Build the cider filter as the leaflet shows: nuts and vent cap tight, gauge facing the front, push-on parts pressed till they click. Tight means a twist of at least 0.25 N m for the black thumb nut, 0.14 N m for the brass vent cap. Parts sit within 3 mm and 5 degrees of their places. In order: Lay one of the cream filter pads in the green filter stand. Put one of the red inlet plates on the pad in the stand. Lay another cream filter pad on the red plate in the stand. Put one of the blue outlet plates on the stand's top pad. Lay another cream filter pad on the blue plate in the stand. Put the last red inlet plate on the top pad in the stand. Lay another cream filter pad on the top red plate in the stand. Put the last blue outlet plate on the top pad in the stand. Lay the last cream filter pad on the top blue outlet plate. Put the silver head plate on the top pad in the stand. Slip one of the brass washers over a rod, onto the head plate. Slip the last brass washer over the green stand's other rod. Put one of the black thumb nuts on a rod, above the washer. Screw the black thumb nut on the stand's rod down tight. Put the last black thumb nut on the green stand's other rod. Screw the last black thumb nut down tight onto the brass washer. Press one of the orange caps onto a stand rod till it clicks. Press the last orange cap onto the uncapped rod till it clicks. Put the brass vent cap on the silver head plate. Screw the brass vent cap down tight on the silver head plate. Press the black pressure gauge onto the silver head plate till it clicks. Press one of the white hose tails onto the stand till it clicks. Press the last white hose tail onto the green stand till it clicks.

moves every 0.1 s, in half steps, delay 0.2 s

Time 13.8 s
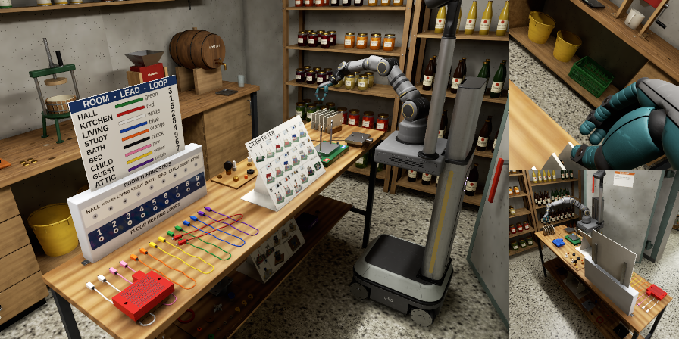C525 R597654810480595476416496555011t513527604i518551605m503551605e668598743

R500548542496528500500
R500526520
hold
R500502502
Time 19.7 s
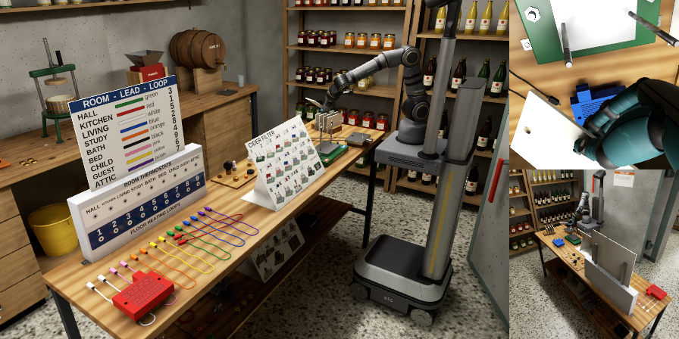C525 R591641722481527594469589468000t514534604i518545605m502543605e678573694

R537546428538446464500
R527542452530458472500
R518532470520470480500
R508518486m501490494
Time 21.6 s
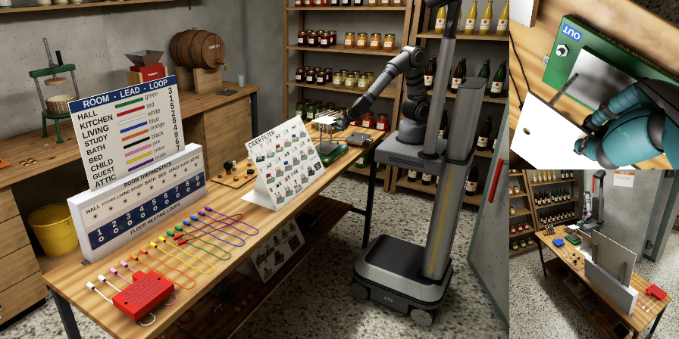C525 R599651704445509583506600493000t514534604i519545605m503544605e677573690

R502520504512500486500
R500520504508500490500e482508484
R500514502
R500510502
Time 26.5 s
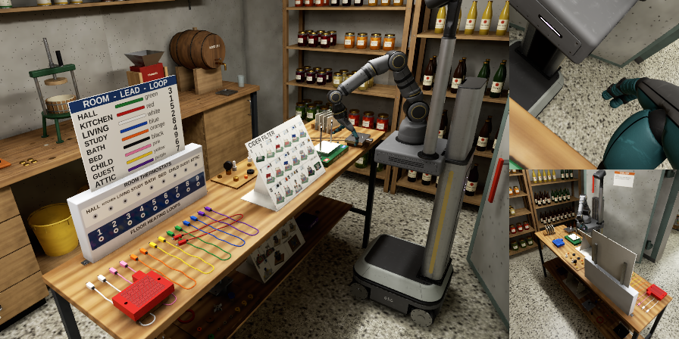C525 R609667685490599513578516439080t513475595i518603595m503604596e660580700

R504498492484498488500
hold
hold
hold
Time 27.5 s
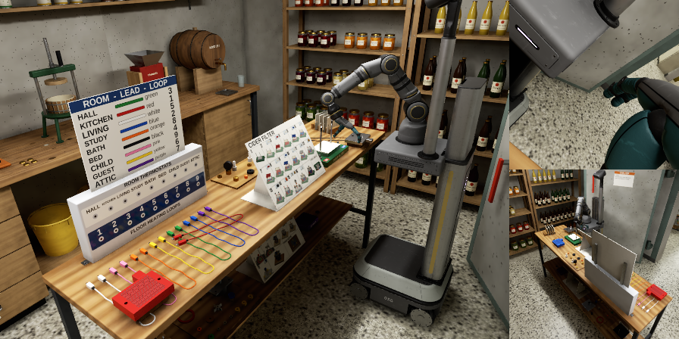C525 R610667681500600500580500439080t513474594i518604595m503605596e655583701

B500522500
B500526500
B500531500
B500535500
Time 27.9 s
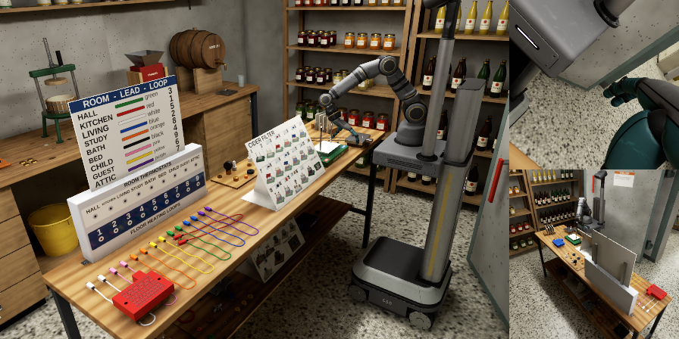C525 R605667675500600500580500439080t513474594i518604595m503605596e650583695

B500539500
B500543500
B500547500
B500551500
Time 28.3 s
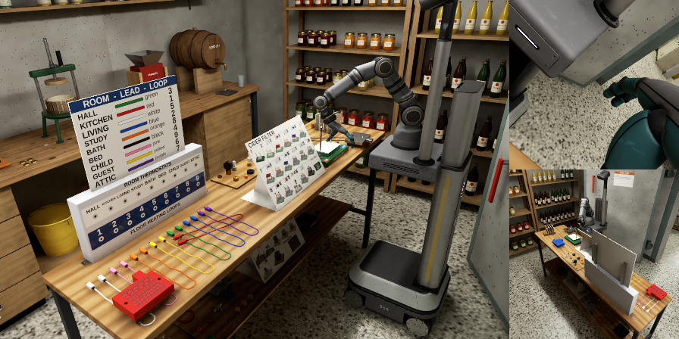C525 R598667665500600500580500439080t513474594i518604595m503605596e644583686

B500554500
B501558500
B501561500
B500564500
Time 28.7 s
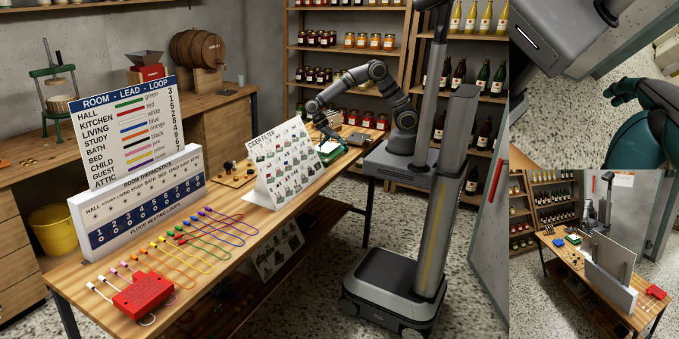C525 R584667647500600500580500439080t513474594i518604595m503605596e628583665

B500566500
B500569500
B500572500
B500574500
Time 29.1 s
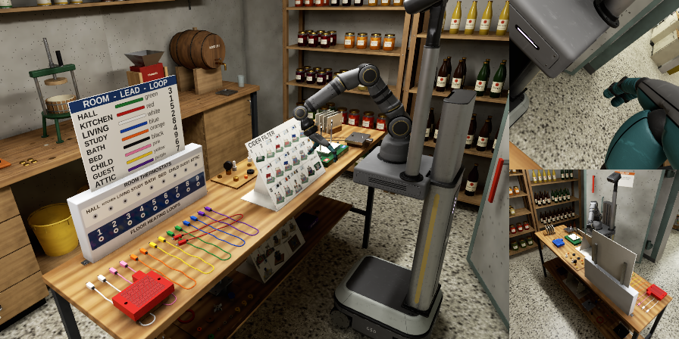C525 R569667626500600500580500439080t513474594i518604595m503605596e613583644

R500500500 B500576500
B500577500
B500579500
B500580500
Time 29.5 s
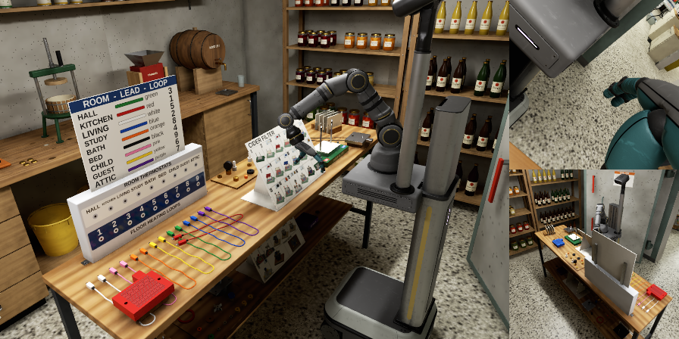C525 R551667602500600500580500439080t513474594i518604595m503605596e595583619

B500581500
B500581500
B501582501
B501582501
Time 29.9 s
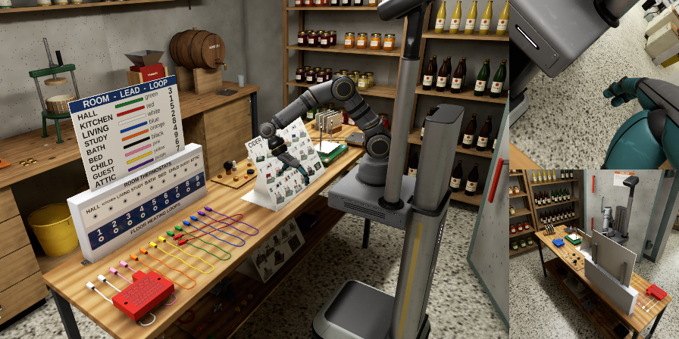C525 R532667576500600500580500439080t513474594i518604595m503605596e575583593

B500582500
B500581500
B500581500
B500580500
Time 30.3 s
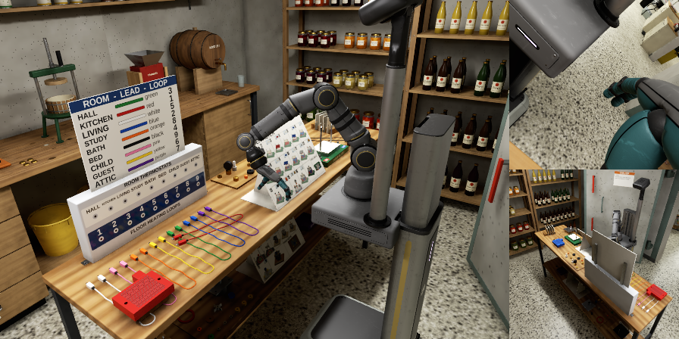C525 R512667549500600500580500439080t513474594i518604595m503605596e556583566

B500579500
B500577500
B500576500
B500574500
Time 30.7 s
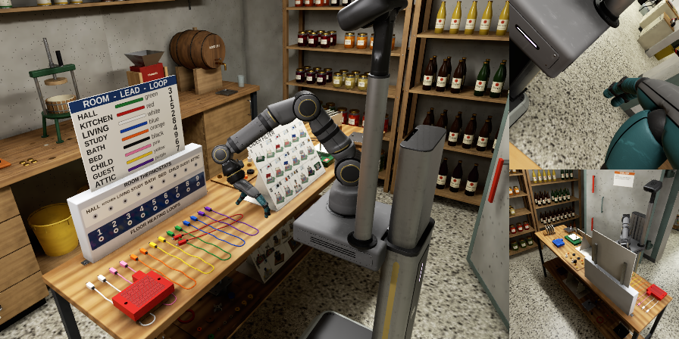C525 R493667523500600500580500440080t513474594i518604595m503605596e537583541

B501572500
B501569500
B500566500
B500564500
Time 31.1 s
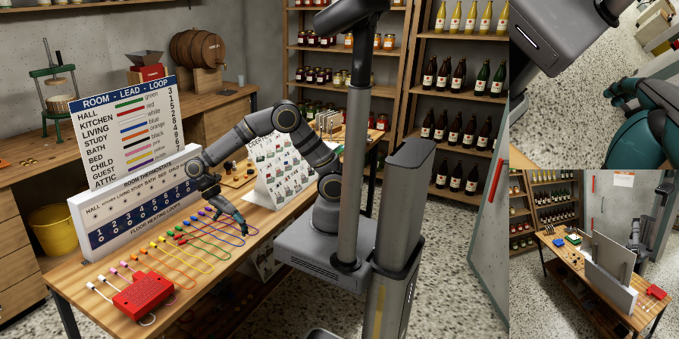C525 R476667499500600500580500440080t513474594i518604595m503605596e519583517

B500561500
B500558500
B500554500
B500551500
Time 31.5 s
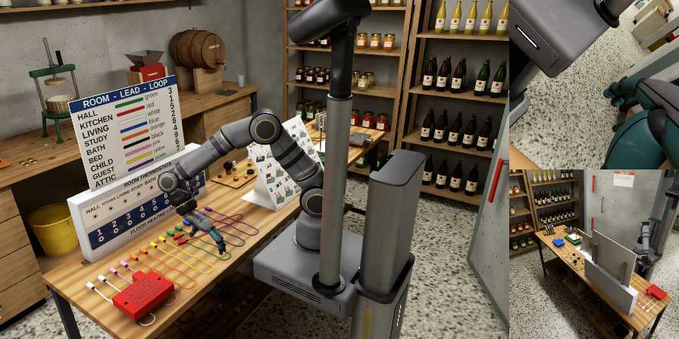C525 R460667479500600500580500440080t513474594i518604595m503605596e505583497

B500547500
B500543500
B500539500
B500535500
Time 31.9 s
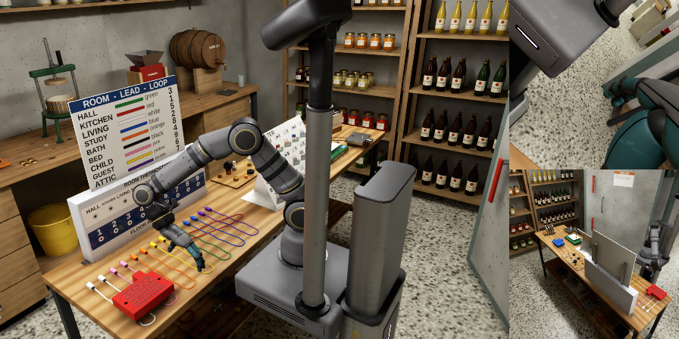C525 R449667462500600500580500440080t513474594i518604595m503605596e493583481

B500531500
B500526500
B500522500
B500517500
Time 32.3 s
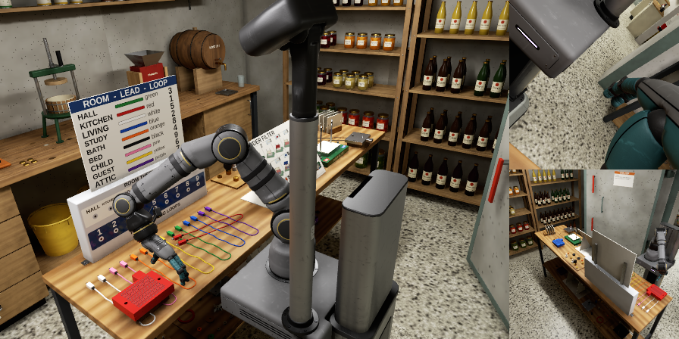C525 R441667451500600500580500440080t513474594i518604595m503605596e486583471

B500513500
B500508500
hold
hold
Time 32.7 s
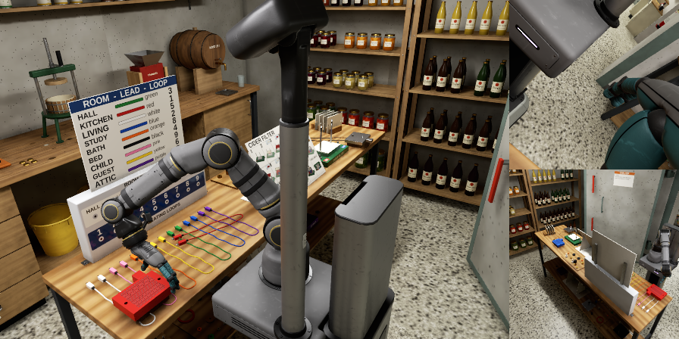C525 R437667446500600500580500440080t513474594i518604595m503605596e482583466

hold
R492498508
R480498518
R458504538
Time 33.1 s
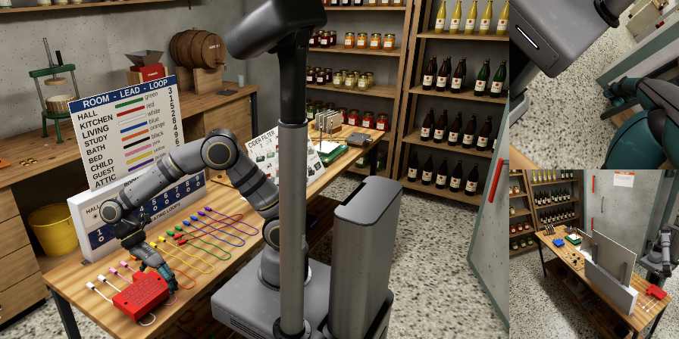C525 R437667446500600500580500439080t513474594i518604595m503605596e482583466

R439516553
R429536561
R431552559
R450554545
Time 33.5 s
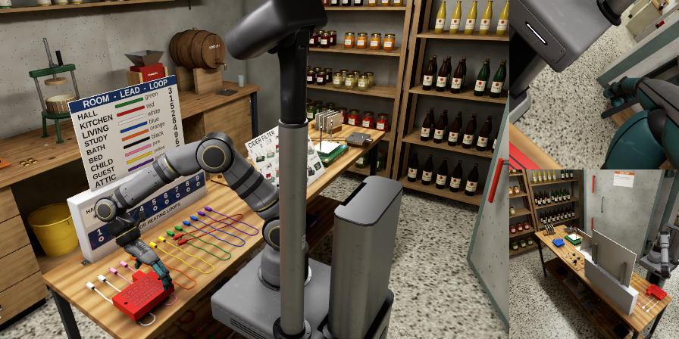C525 R429668452500600500580500440080t513474594i518604595m503605596e475589469

R468544530
R486526514
hold
hold
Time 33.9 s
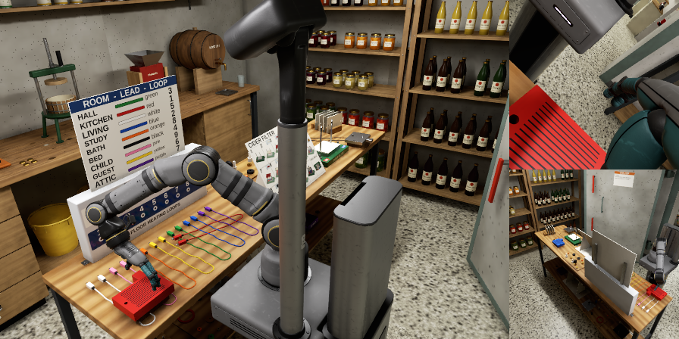C525 R420677459500600500580499440080t513474594i518604595m503605596e468598472

R500500502
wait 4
R502498500
hold
hold
R502498500
hold
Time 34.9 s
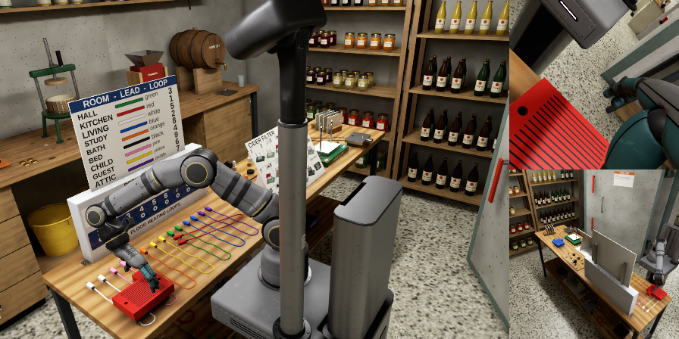C525 R420678459500600500580500440080t513474594i518604595m503605596e468598472

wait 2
R500508502t500505503i500496503m500496503
R500516502
R500534502i500496503m500496503
R500544502t500504502i500498501m500499500
R500552502t500499499i500499501m500499501
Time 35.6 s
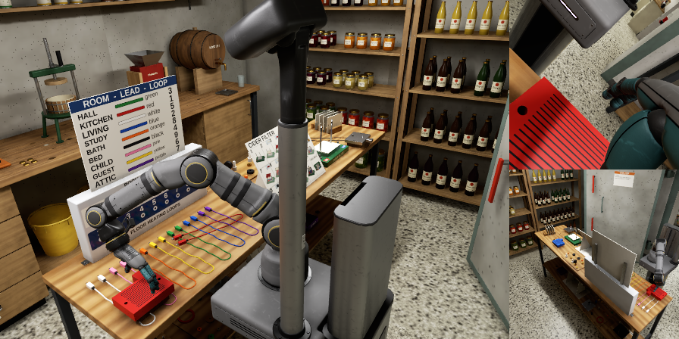C525 R420679459500600500580500440080t513478597i518601597m503601598e468599472

R500546502t499501500
R500534502t500508503i500492503m500495502
R502520502t500499500i500499500m500499500
R502510502t501498500i500501500
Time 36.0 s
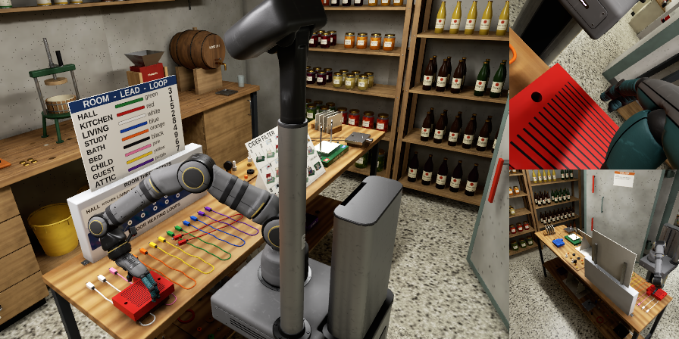C525 R420688459500600500580500440080t513480597i518599598m503600599e465603472

R502504502i500504499
Rt500498499m500501500
Rt499500500
Rt499500500
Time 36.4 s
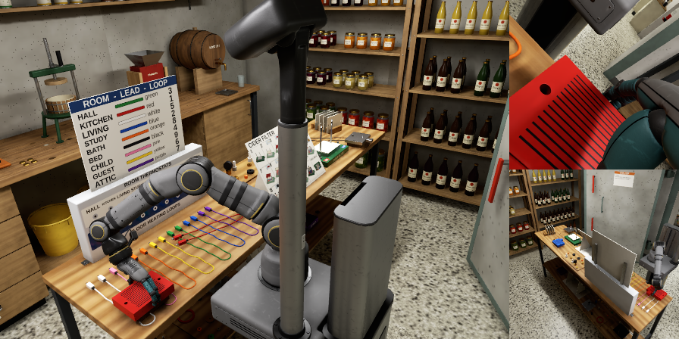C525 R420690459500600500580500440080t513479598i518600598m503599599e465604472

Rt501498500i500494504m500494505
Rt501504503i500491504m500490504
Rt500512506i500489505m500489504
Rt498513505i500497502m500488503
Rt496519505i500489504m500487502
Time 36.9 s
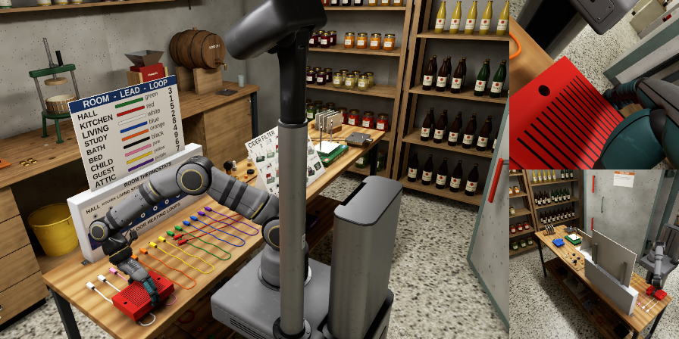C525 R420689459500600500580500440080t513479599i518594601m503593603e465603472

Rt494520505i500485505m500485502
Rt494518505
Rt497517505m500485501
Rt501518506i500488504
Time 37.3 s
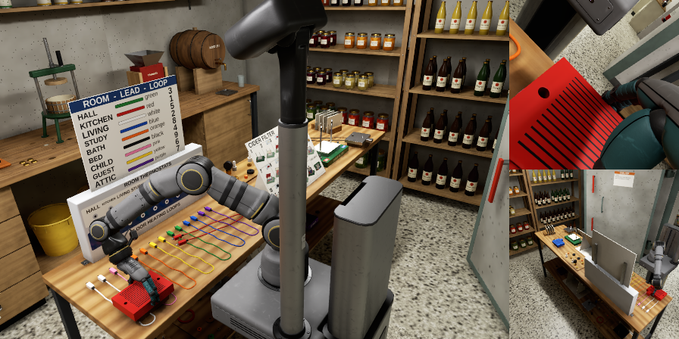C525 R420689459500600499580499439080t509482599i518593602m503591604e465604472

Rt503519506
hold
hold
R500498502
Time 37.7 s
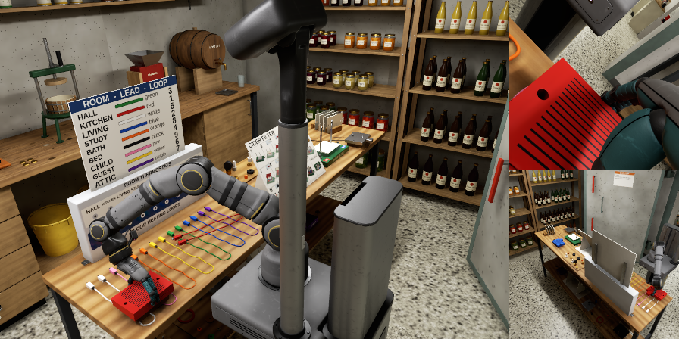C525 R420689459500600499580499440080t511481599i518593602m503591604e465604472

R500492502502502502500
R498480498500510500500
R494468494500522500500
R486454484500542500500
R478446474500558500500
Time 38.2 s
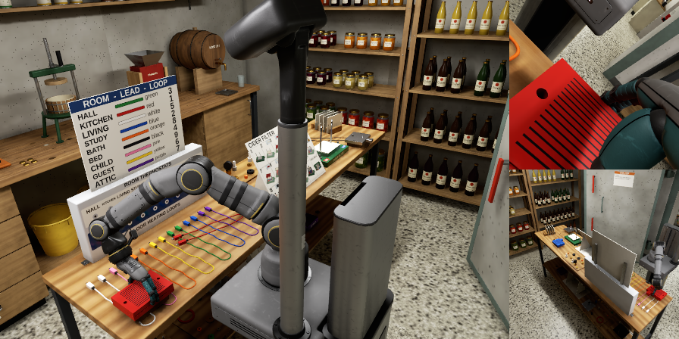C525 R420688458500600500578500437080t512481599i518593602m503590604e466602473

R470438462498574500500e528460492
R464434456498582500500
R459428450498586500500
R457422448498586500500
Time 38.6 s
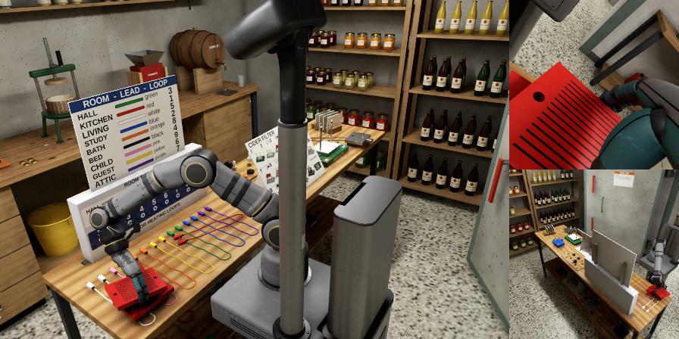C525 R416679453501600500552500415080t512482600i519593603m503590604e470596472

R459418450498586500500
R462418454496586500500
R468418460496586500500
R472420468496586500500
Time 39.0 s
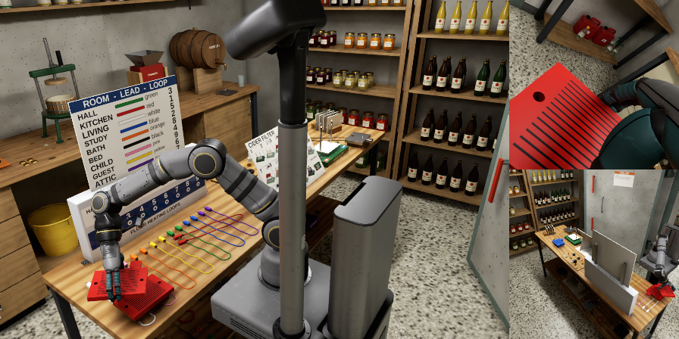C525 R409666444501600499504499400080t512482600i519593603m503591604e477588469

R480424480498586500500
R488428488498586500500
R498434502498588500500
R506440512498588498500
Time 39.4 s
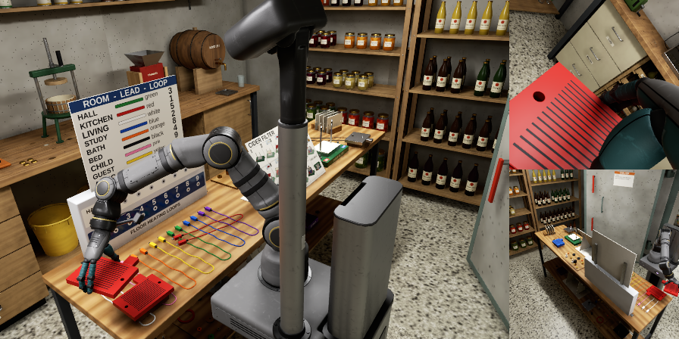C525 R404653439500600498454498411080t512482600i519593603m503591604e488579464

R516448524498586498500
R522454532498586500500
R530460542498586500500
R535466550498586500500
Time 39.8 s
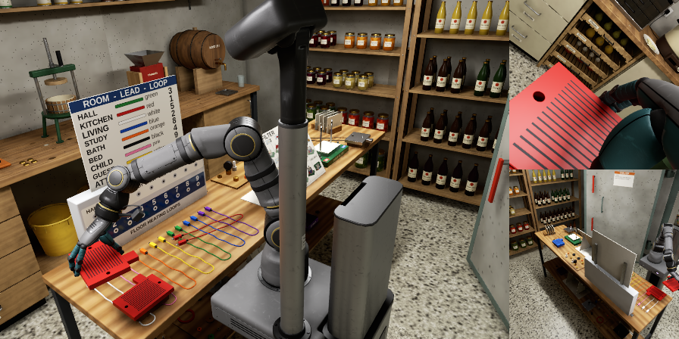C525 R405644441500600497416498445080t512482600i519593603m503591604e502574461

R541472558498586498500
R545478562500586498500
R545482562500588498500
R543484560500586498500
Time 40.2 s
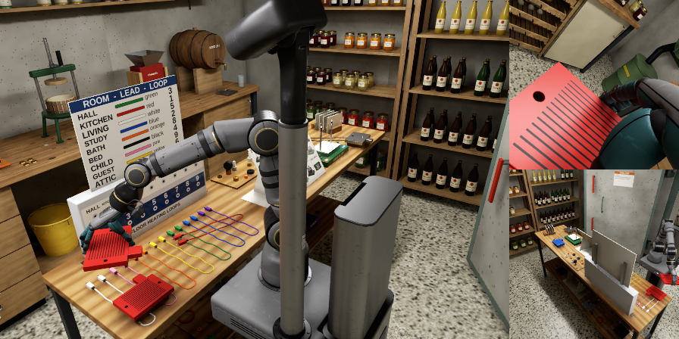C525 R411638449498600496400498493080t512482600i518593603m503591604e514571460

R537486554500582498500
R531486548500576498500
R522488534500560498500
R514490524500542498500
